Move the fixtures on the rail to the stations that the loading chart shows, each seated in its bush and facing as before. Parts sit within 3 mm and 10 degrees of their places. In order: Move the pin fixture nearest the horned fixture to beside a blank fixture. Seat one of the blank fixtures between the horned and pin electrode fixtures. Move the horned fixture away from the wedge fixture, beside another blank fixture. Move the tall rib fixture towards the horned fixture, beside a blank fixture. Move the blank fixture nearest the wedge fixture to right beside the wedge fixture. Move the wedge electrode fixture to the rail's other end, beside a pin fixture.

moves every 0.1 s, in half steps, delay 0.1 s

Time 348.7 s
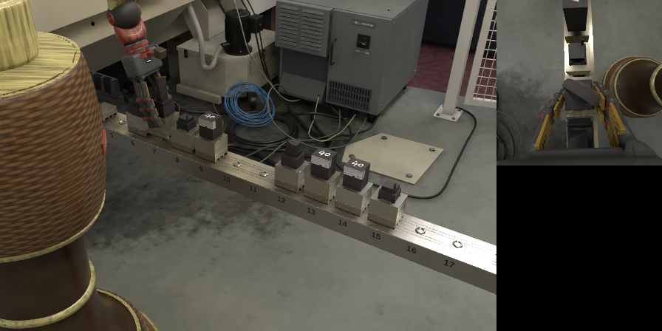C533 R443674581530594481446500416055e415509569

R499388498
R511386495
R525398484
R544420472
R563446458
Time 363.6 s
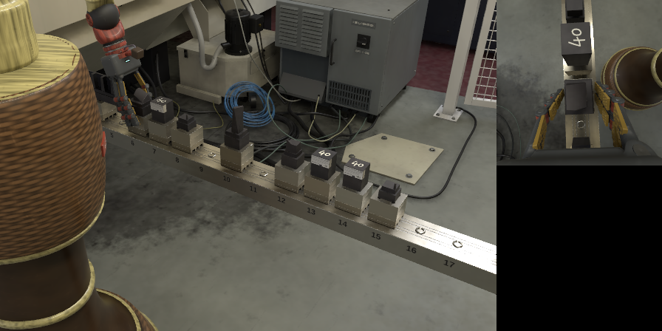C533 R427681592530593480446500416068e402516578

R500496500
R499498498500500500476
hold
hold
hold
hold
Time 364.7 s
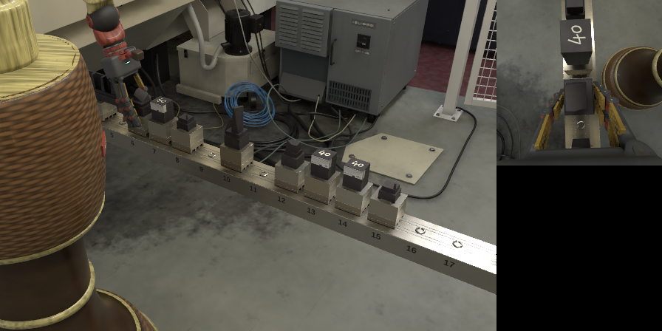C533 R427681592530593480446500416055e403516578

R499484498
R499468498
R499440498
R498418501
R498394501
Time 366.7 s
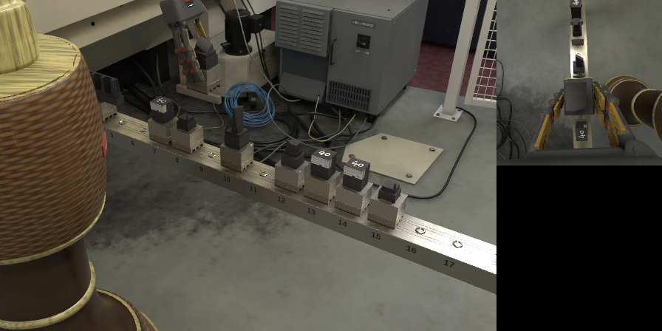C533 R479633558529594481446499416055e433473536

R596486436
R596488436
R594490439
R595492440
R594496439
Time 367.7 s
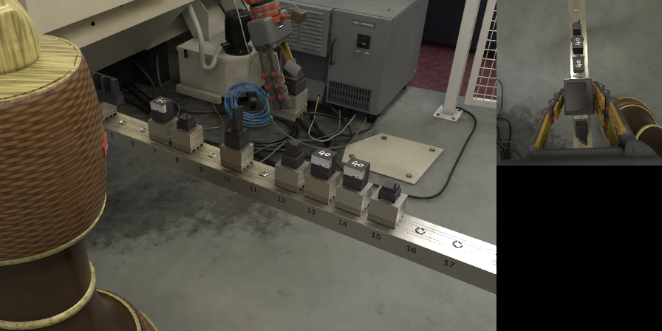C533 R526635528529594480446499416055e460479518

R594508439
R596506438
R596506438
R596506438
R594506439
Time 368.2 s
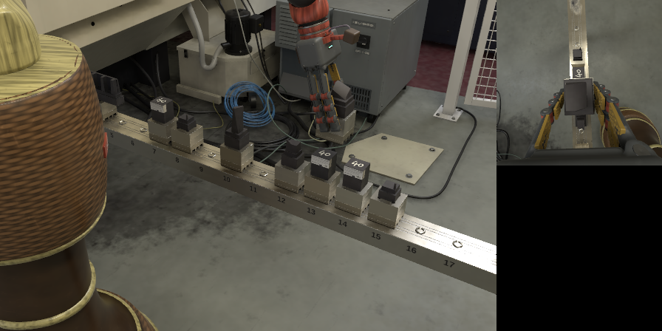C533 R551640512528594480446499416055e474488508

R596506438501500496500
R597504440
R597506440
R595508440
R593514441
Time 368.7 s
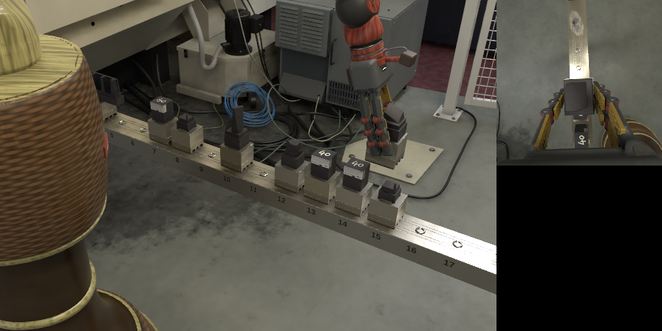C533 R578645495528594481446499416055e488505496

R580534447
R563556460
R537576477
R518578490
R504568499
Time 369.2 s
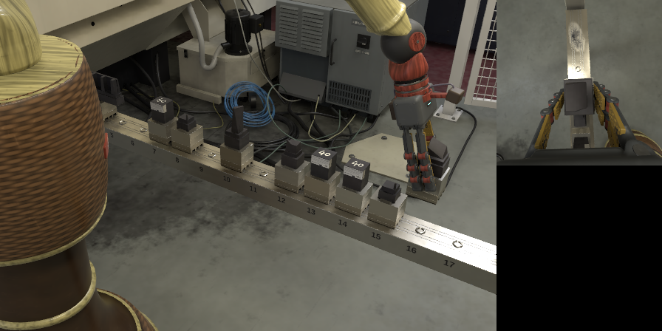C533 R594659484528594481446500416055e495523490

R501554502
R501536504
R499524502
R499506502
hold
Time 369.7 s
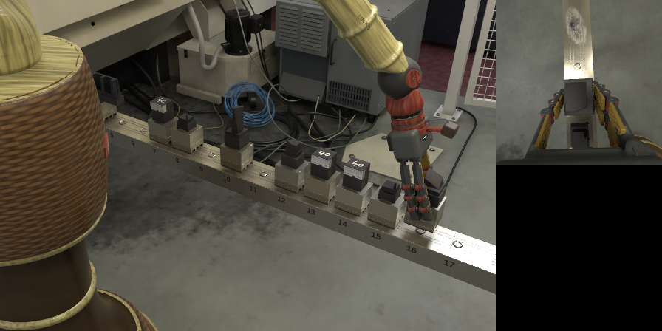C533 R594675484529594481446500416055e498536490

hold
R498490501
R498492501
R498498501
R496506501
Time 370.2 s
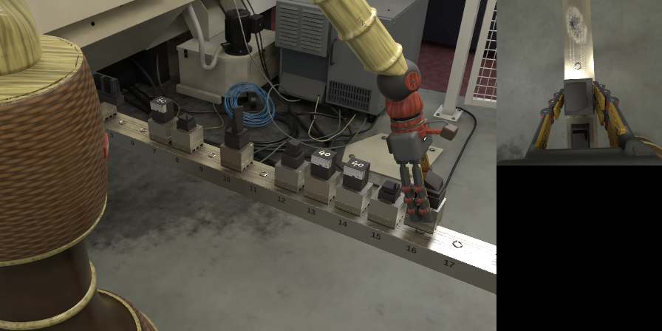C533 R595675484530594481446500416055e498537490

R496510501
R496510501
R498504501
R496504499
R496502499
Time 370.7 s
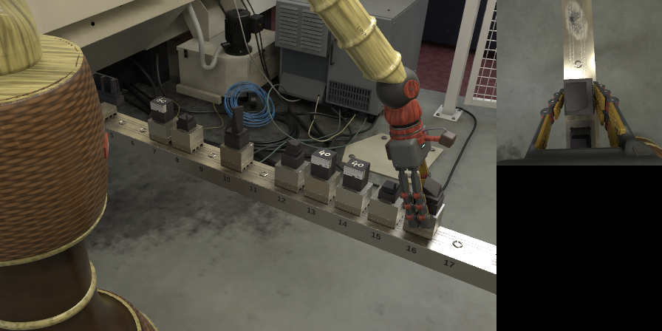C533 R595680484530594481446500416055e498542490

R496500499
R498496501
hold
R496494501499500498500
hold
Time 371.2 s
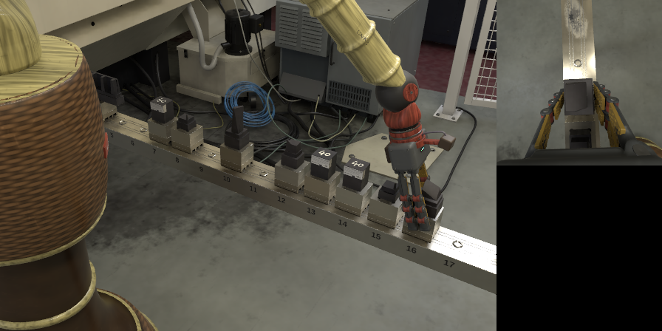C533 R595681484529594481446500416055e498543491

hold
R498498499500500500512
hold
hold
hold
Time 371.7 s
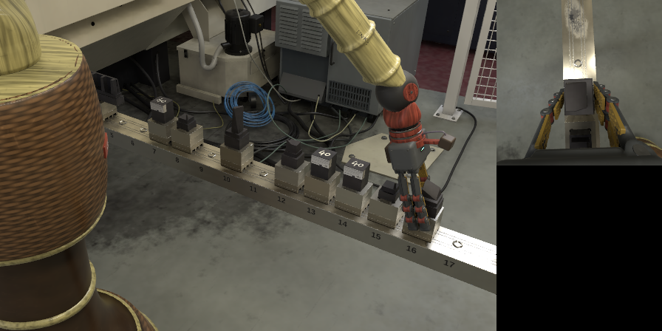C533 R595681484529594480446499416055e499543491

hold
hold
hold
hold
R498476499500500500540
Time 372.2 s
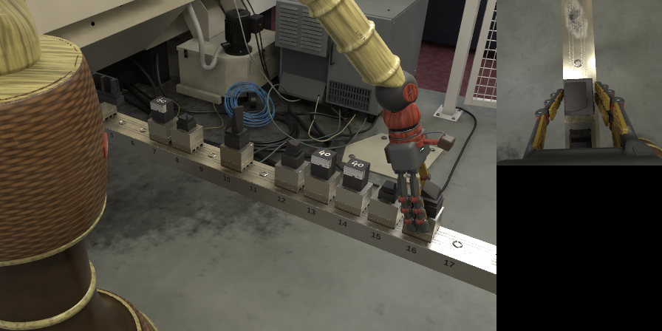C533 R595681484530593480446500416068e498543491

R498454499500500500540
R500424500502500499539
R496412499
R499398498500500500500
R494398493
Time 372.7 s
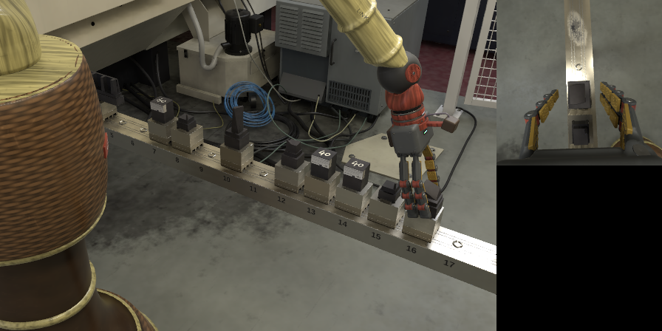C533 R594666484530593481446500416099e496527490

R485404479
R473418460
R461440439
R451458425
R450472423
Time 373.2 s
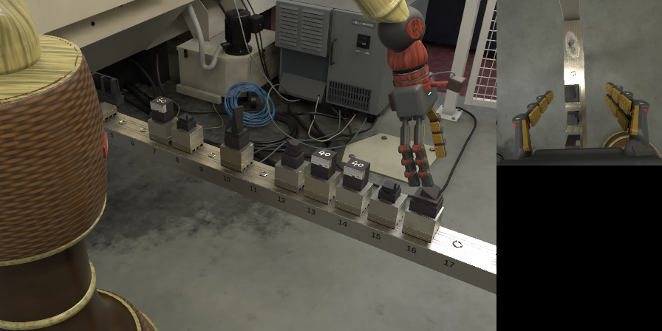C533 R588646475530593481446500416110e490508484

R457476433
R464484450
R475488466
R487492485
hold
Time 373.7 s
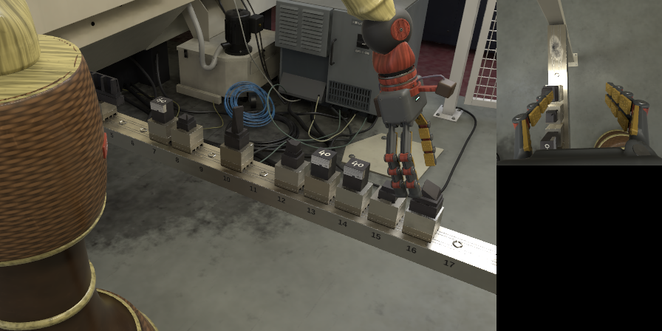C533 R580642462530593481446500416110e487501477

R498496501
hold
hold
hold
hold
R497496503
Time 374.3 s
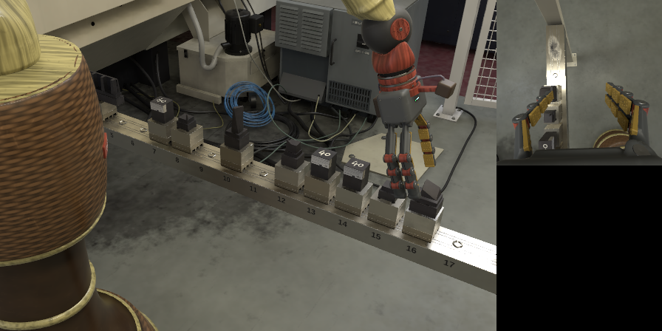C533 R580642461530594481446500416110e487501477

hold
hold
hold
hold
hold
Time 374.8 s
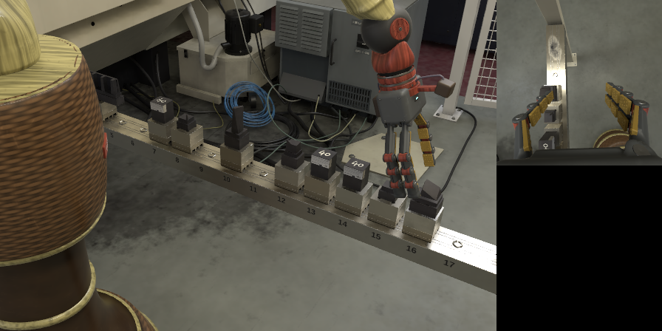C533 R580642461530594481446500416110e487501477

hold
hold
hold
hold
hold
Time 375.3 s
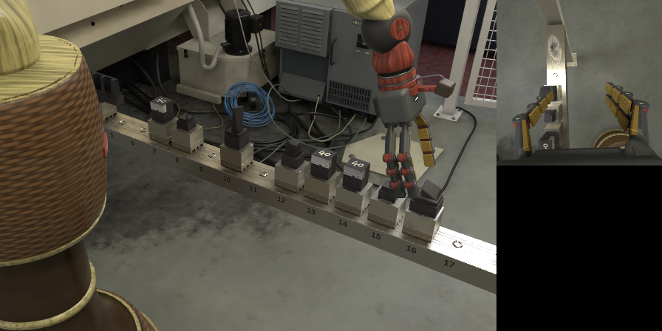C533 R580642461530594481446500416110e487501477

done
